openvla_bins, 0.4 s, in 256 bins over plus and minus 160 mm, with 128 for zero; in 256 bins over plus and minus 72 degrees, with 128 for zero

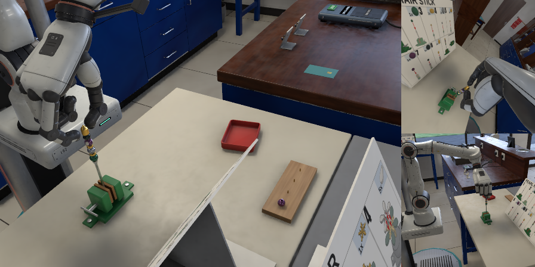R -213 0 665, 9 79 61, -49 57 -66, 7, tips 25 46 154, 25 87 157, 9 62 105, -14 57 94, -30 55 85. Camera 579, -8 -79 -61

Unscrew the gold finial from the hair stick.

130 127 129 133 186 174 3 128 132 128 129 124 128 128 128 128 128 128 128 128 128 128
